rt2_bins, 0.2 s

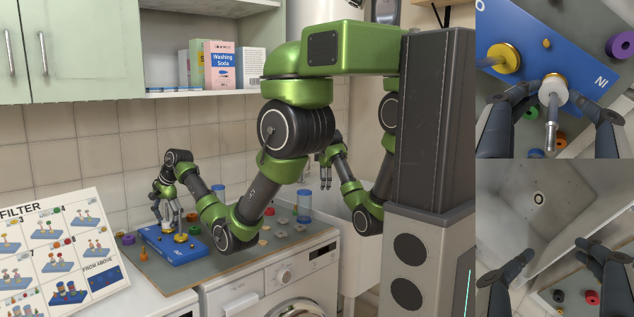R 535 -422 127, 18 -15 -97, -73 64 -24, 62, tips 0 -40 146, 12 39 147, -12 39 147. L 672 246 81, -2 -1 -100, 90 44 -2, 37, tips 0 28 145, 12 -27 146, -12 -26 147. Base. Camera -416 737 546, 79 -58 -21, -60 -80 -3

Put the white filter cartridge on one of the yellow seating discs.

0 128 128 128 128 128 128 128 128 128 128 128 128 128 128 128 128 127 117 145 128 128 128 168 128 129 128 128 125 128 128 125 128 128 128 128
